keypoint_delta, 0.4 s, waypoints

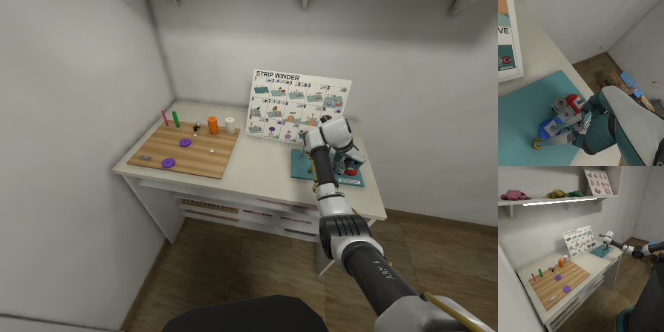R 366 545 515, -1 100 0, 99 1 17, 14, tips 14 26 124, 15 66 125, 7 43 64, -9 41 56, -22 41 52. Base. Head -8 43. Camera 598, 0 72 69, 100 -1 0

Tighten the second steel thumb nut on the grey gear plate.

R501499499517500475483500524t500500500i500500500m500500500r500500500l501500500 B500500500
